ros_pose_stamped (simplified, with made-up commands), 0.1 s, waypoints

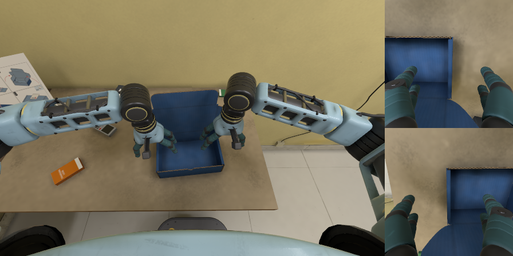R 393 -102 126, -1 3 -100, -11 99 3, 112, tips 19 -66 131, 19 66 131, -19 66 131, -19 -66 131. L 375 123 112, 0 -2 -100, -10 99 -2, 109, tips 19 62 132, 19 -62 132, -19 -62 132, -19 63 132. Base. Head 0 56. Camera 125 0 602, 56 0 -83, 0 -100 0
right_pose: {position: {x: 0.3929, y: -0.1016, z: 0.1256}, orientation: {x: 0.053, y: -0.998, z: -0.017, w: 0.002}}
right_gripper: {position: 0.1117}
right_thumb: {thumb_x: 0.0185, thumb_y: -0.0659, thumb_z: 0.1312}
right_index: {index_x: 0.0186, index_y: 0.0661, index_z: 0.1314}
right_middle: {middle_x: -0.0186, middle_y: 0.0663, middle_z: 0.1309}
right_ring: {ring_x: -0.0186, ring_y: -0.0661, ring_z: 0.1312}
left_pose: {position: {x: 0.3745, y: 0.1230, z: 0.1117}, orientation: {x: -0.052, y: 0.999, z: -0.010, w: 0.000}}
left_gripper: {position: 0.1086}
left_thumb: {thumb_x: 0.0185, thumb_y: 0.0623, thumb_z: 0.1321}
left_index: {index_x: 0.0186, index_y: -0.0625, index_z: 0.1319}
left_middle: {middle_x: -0.0186, middle_y: -0.0623, middle_z: 0.1320}
left_ring: {ring_x: -0.0186, ring_y: 0.0625, ring_z: 0.1317}
base: {forward: 0.0000, left: 0.0000, turn_left: 0.000}
head: {pan: -0.002, tilt: 0.976}

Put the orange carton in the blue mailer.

right_pose: {position: {x: 0.3929, y: -0.1017, z: 0.1248}, orientation: {x: 0.053, y: -0.998, z: -0.017, w: 0.002}}
right_thumb: {thumb_x: 0.0185, thumb_y: -0.0658, thumb_z: 0.1312}
right_index: {index_x: 0.0186, index_y: 0.0656, index_z: 0.1317}
right_middle: {middle_x: -0.0186, middle_y: 0.0664, middle_z: 0.1308}
right_ring: {ring_x: -0.0186, ring_y: -0.0656, ring_z: 0.1315}
left_pose: {position: {x: 0.3747, y: 0.1225, z: 0.1113}, orientation: {x: -0.053, y: 0.998, z: -0.013, w: 0.001}}
left_gripper: {position: 0.1117}
left_thumb: {thumb_x: 0.0185, thumb_y: 0.0664, thumb_z: 0.1313}
left_index: {index_x: 0.0186, index_y: -0.0659, index_z: 0.1315}
left_middle: {middle_x: -0.0186, middle_y: -0.0657, middle_z: 0.1313}
left_ring: {ring_x: -0.0186, ring_y: 0.0660, ring_z: 0.1313}
base: {forward: 0.0001, left: -0.0002, turn_left: 0.000}
